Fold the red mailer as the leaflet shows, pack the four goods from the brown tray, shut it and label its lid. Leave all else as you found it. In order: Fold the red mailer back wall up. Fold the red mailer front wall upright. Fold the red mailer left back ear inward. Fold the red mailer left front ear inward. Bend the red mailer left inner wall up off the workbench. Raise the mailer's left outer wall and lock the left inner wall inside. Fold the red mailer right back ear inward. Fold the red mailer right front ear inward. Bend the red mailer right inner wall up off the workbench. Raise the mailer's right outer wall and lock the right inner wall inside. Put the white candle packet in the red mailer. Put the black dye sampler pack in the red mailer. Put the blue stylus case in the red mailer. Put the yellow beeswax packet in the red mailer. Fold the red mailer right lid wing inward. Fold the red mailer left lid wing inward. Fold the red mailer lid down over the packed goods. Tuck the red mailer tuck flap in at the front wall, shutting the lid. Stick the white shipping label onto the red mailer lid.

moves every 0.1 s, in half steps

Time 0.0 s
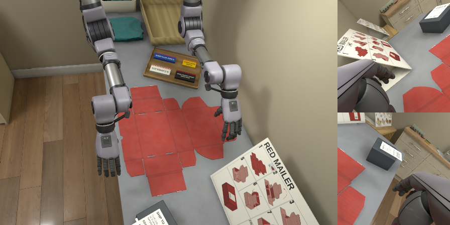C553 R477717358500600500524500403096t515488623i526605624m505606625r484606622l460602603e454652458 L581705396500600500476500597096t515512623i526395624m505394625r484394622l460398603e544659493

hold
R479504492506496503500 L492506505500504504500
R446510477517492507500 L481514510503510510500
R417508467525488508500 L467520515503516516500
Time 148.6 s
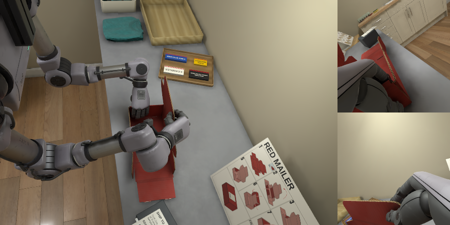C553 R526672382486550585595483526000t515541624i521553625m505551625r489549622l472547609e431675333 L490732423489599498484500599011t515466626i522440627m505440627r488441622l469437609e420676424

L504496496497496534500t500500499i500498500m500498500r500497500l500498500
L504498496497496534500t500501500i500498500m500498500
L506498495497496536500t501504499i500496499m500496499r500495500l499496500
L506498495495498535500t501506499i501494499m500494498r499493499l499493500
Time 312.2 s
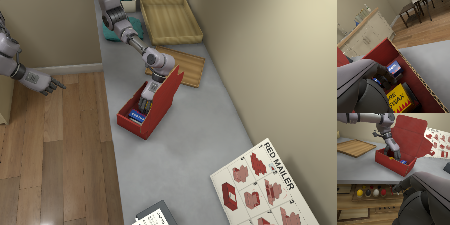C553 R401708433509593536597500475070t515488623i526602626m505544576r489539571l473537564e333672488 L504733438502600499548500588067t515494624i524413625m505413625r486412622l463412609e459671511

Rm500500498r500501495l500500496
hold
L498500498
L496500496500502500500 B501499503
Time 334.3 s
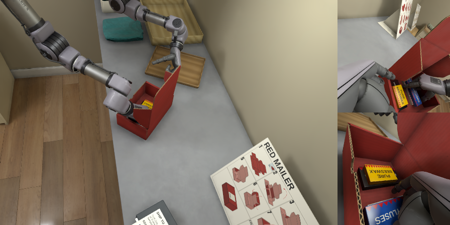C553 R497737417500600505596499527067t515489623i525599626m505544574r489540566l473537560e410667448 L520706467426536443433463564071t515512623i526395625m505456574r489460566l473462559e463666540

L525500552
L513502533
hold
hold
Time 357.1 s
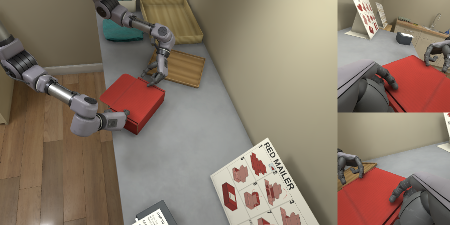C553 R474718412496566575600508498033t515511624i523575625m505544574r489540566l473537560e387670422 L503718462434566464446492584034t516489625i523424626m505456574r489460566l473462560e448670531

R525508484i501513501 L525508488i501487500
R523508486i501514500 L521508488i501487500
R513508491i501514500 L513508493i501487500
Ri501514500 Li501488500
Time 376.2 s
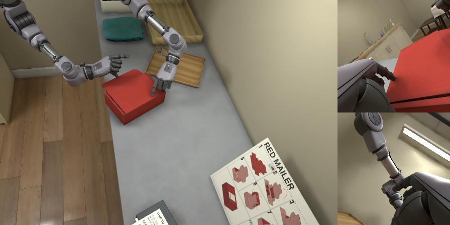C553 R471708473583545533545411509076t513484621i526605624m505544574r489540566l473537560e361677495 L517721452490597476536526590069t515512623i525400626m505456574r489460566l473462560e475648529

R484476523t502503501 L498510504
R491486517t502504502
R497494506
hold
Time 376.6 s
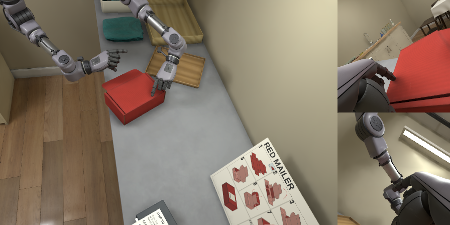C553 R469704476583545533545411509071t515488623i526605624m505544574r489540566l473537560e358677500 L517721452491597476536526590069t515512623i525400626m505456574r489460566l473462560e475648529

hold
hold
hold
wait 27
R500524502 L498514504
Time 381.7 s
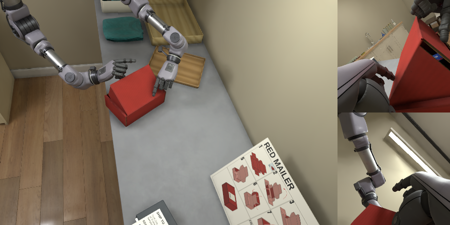C553 R482700457596527512527404501069t512490622i526605624m505544574r489540566l473537560e368676486 L518719451491596475535526590069t515512623i525399626m505456574r489460566l473462560e475648529

R512488479497508490500t498494498
R512490481498504496500t498495498 L493514507
R511492483t499496499
R509492491
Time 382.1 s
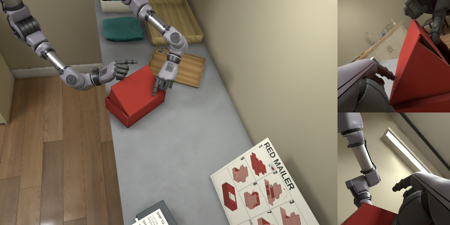C553 R484698453596525509525403501077t513482619i526605624m505544574r489540566l473537559e370676483 L518719451491596475535526590070t515512623i526399625m505456574r489460566l473462560e475648529

R504494498
R493498509t499502501
R482500520
R476500526
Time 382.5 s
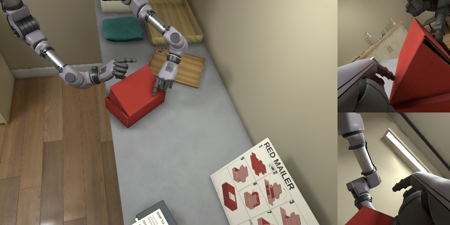C553 R483697455596525509525403501078t513481619i526605624m505544574r489540566l473537560e368676485 L518719451491597475535526590069t515512623i525399626m505456574r489460566l473462560e475648529

R476496528500500498500
R476490528
R476484528t500502501
R476482528500498500500t501503502
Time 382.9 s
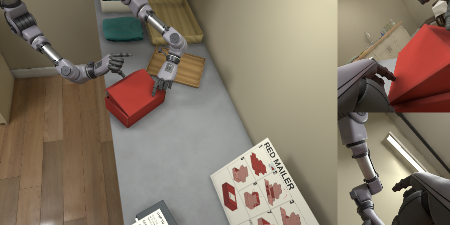C553 R478694461597524509524403501076t513483620i526605624m505544574r489540566l473537560e363677492 L518720452491597476535526590069t515512623i525400626m505456574r489460566l473462560e475648529

R477482530500496502500t502504503 L497510506
R479480532501490508500t502504502
R481480530501484512500
R488486519501488510500
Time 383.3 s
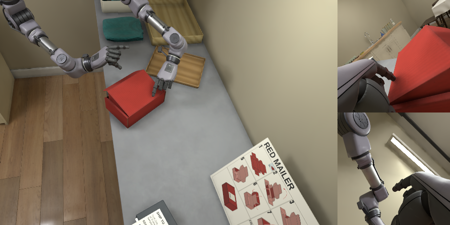C553 R473690468594530517530405503072t515487622i526605624m505544574r489540566l473537560e358677500 L518720452491597476535526590069t515512623i525400626m505456574r489460566l473462560e475647529

hold
hold
hold
hold
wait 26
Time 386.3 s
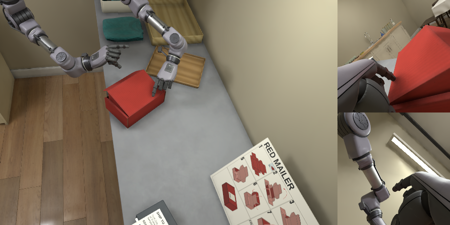C553 R473690468593531518531405503071t515488623i526605624m505544574r489540566l473537560e358677500 L518720452491597476535526590069t515512623i525400626m505456574r489460566l473462560e475647529

R497520510501488506500 L497510508504496500500
R496542518501476514500 L495512508504492500500
R498552518500470518500 L493514509504492500500
R501554514500472518500 L495514508502492500500
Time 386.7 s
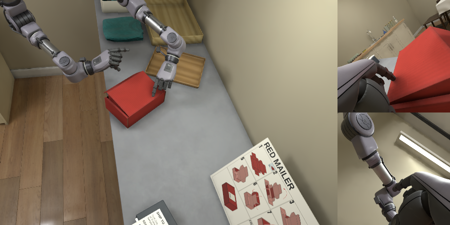C553 R473699472586540533539408509071t515488623i526605624m505544574r489540566l473537560e361677496 L517720452492597476531525592069t515512623i525400626m505456574r489460566l473462560e472651530

R507554509501478514500 L495514508502492500500
R510554505501484510500 L495514508504492500500
R514540495 L497514506504494500500
R515522485
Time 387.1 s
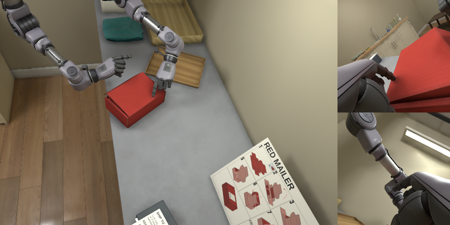C553 R475709472580544541543411512071t515488623i526605624m505544574r489540566l473537560e367676489 L517721452493596475526526593069t515512623i525400626m505456574r489460566l473462560e469654532

R517506482
R517494484
R517488486 L499510506
R517484484 L499508506
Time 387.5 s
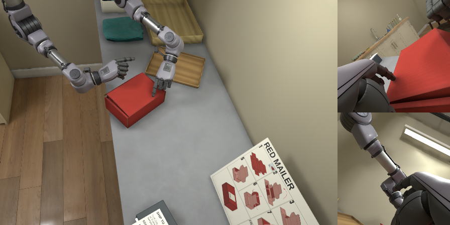C553 R478708468580544541543411513071t515488623i526605624m505544574r489540566l473537560e371676485 L517721452493596474526527593069t515512623i525400626m505456574r489460566l473462560e469655533

R517484482500502498500 L500508504
R515486483500506496500
R512488481501512490500 L500506504
R510490481501518484500
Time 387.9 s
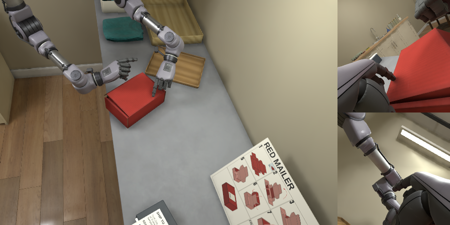C553 R482705464583541538540409511071t515488623i526605624m505544574r489540566l473537560e373675482 L517720452493597475527526593069t515512623i525400626m505456574r489460566l473462560e469655532

R510492481501516484500
R513492483501514486500 L500506504
R518490478499510490500 L500504502504498500500
R518490480499506494500
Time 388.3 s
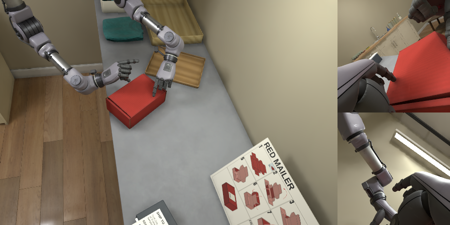C553 R485702459590532528532405506073t518486622i526605624m505544574r489540566l473537560e374675480 L517720452493597476526525593068t515512623i525403627m505456574r489460566l473462560e469655532

R511492487500502496500t497502501 L498506502
R504498496t496502501
R502500500t495504501
Rt494504500
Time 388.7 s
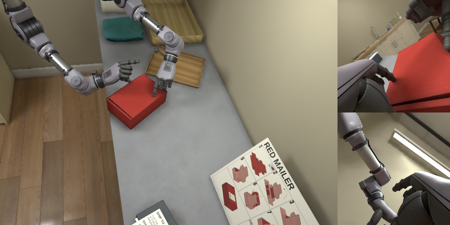C553 R486702458591532528532405506074t518485622i526605624m505544574r489540566l473537560e375674479 L517720452493597476525525593067t515512623i525403627m505456574r489460566l473462560e469655532

Rt494505500 Li499505501
Rt493506501
hold
Rt493506502
hold
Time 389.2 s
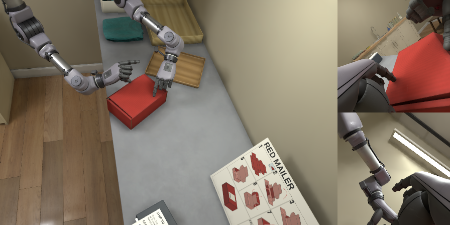C553 R486702458591532528532405505073t517486622i526605624m505544574r489540566l473537560e375674479 L517720452493597476525525593067t515512623i525403627m505456574r489460566l473462560e469655532

Rt493506501
Li499505501
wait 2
Li499504501
hold
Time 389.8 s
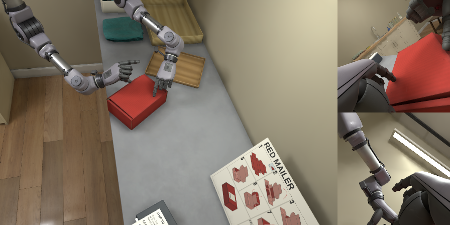C553 R486702458591532528532405505072t515487622i526605624m505544574r489540566l473537560e375674479 L517720452493597476525525593068t515512623i525402627m505456574r489460566l473462560e469655532

Rt495506501
hold
Li499504500
Rt495506501
Rt495506501 Li500503500
Rt496506501
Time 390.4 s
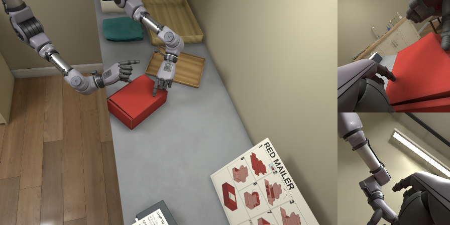C553 R486702458591532528532405506070t514489623i526605624m505544574r489540566l473537560e375674479 L517720452493597476525525593068t515512623i525402626m505456574r489460566l473462560e469655532

Rt496506501 Li499505501
hold
Rt496503500 Li499507502
Li499508502
hold
Rt497503500
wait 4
Rt498503501
hold
hold
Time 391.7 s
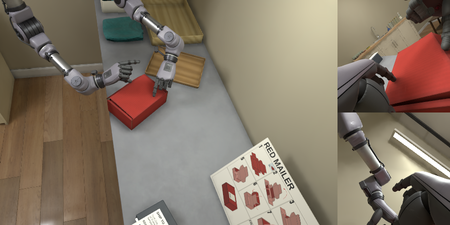C553 R486702458591532528531405506070t515489623i526605624m505544574r489540566l473537560e375674479 L517720452493597475525525593068t515512623i525402626m505456574r489460566l473462560e469655532

Rt498503500
hold
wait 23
R483492516498496498500 L496506504504498500500
R462486529498492500500 L499504506504496500500
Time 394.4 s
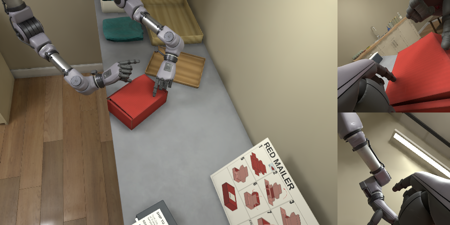C553 R486702458591532528531405506069t515490623i526605624m505544574r489540566l473537560e374675480 L517720452493597476525525593068t515512623i525403626m505456574r489460566l473462560e468655533

R449494537501486506500t501499501 L499504508502496500500
R451498532501484510500t502497500 L503502506502496500500
R456506530499480514500t502497500 L507502505502496500500
R462516527499480516500t501498500 L506502503
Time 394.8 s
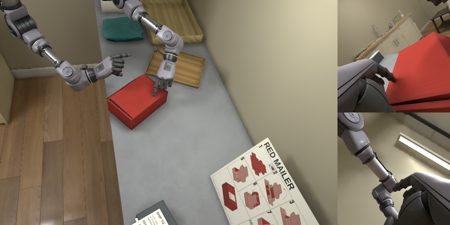C553 R474701466584538538537408511070t515489623i526605624m505544574r489540566l473537560e365677486 L517720453494597476522525594067t515512623i525404627m505456574r489460566l473462560e467656533

R474526518499484514500 L510500499502498500500
R485538511499488510500 L515498493
R496542504 L524498480
R502540500 L528498471i500503500
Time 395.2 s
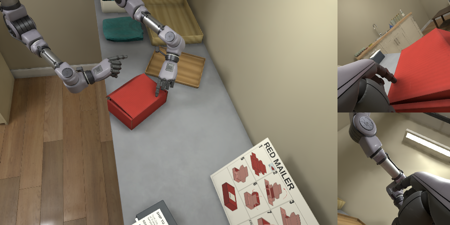C553 R470708470577545545543411515071t515488623i526605624m505544574r489540566l473537560e365677485 L519719452494597476522525594066t515512623i525406627m505456574r489460566l473462560e471652531

R502526498 L516500480i500501500
L503500494
Li501491499
Li501488498
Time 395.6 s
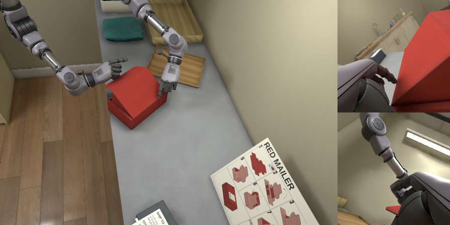C553 R470712469577544545543411515071t515488623i526605624m505544574r489540566l473537560e366676483 L522719449494597477522524595065t515512623i525407627m505456574r489460566l473462560e475646527

Li501490498
hold
hold
hold
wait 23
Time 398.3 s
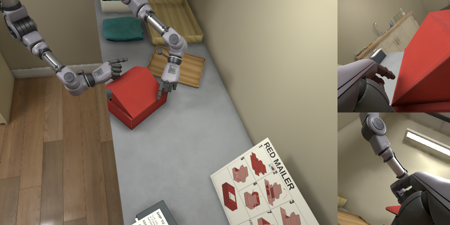C553 R470712469577545545543411515071t515488623i526605624m505544574r489540566l473537560e366676483 L522719448494597477522524595071t515512623i526396625m505456574r489460566l473462560e475646527

R509486491501510492500 L496500496
R521472484502520482500 L492500495
R523462484502522480500 L490502495
R523458486500520482500 L490502497
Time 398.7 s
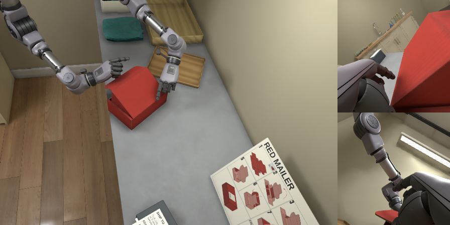C553 R473708467585537538536407510071t515488623i526605624m505544574r489540566l473537560e366676484 L521719448494597477522524595071t515512623i526396625m505456574r489460566l473462560e474647527

R515458489501514488500 L494500497
R509458493
R506460495
R504462498 L500502500
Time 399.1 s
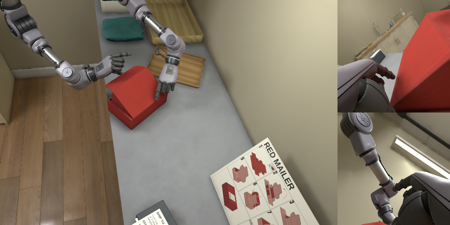C553 R477697464590531531530405507071t515488623i526605624m505544574r489540566l473537560e365677487 L520719447494597477522524595071t515512623i526396625m505456574r489460566l473462560e473648527

R504464496
R508462495 L498502502
R509460493
R506462495
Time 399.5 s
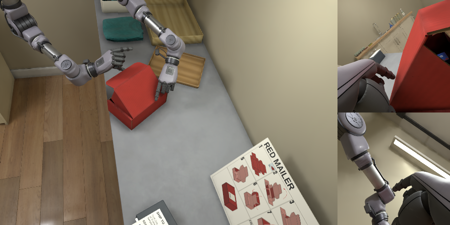C553 R478689463590531531531405507071t515488623i526605624m505544574r489540566l473537560e365677488 L520720447494597477522524595071t515512623i526396625m505456574r489460566l473462560e472648527

R494468505 L500502500
R485478513
R487490511
hold
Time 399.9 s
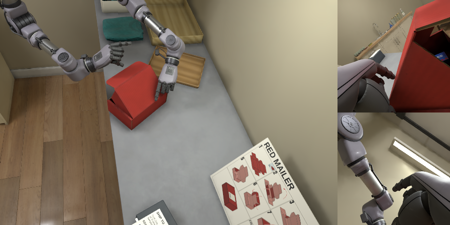C553 R476684465590531531530405507071t515488623i526605624m505544574r489540566l473537560e363677492 L520720448494597477522524595071t515512623i526395625m505456574r489460566l473462560e473648527

hold
R500500500
hold
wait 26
R506502501 L498504504
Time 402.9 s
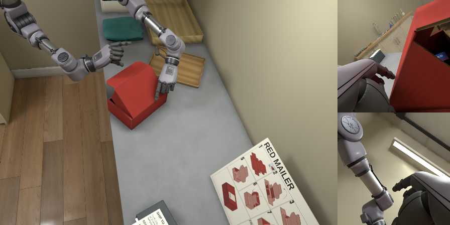C553 R476684465590531531530405507071t515488623i526605624m505544574r489540566l473537560e363677492 L520720447494597477522524595071t515512623i526395625m505456574r489460566l473462560e473648527

R512506505 L499506508
R516506503 L499508510
R514510499 L499508508
R511518493
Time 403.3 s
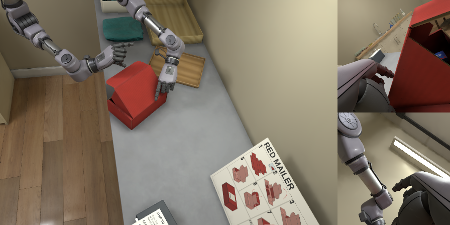C553 R479685465590531531530405507071t515488623i526605624m505544574r489540566l473537560e366677491 L520721449494597476521524595073t515512623i526392623m505456574r489460566l473462560e472649528

R509528493 Li499504502
R507532493 Li499505502
R509532493 Li499506502
R511532489 L496504502i499506502
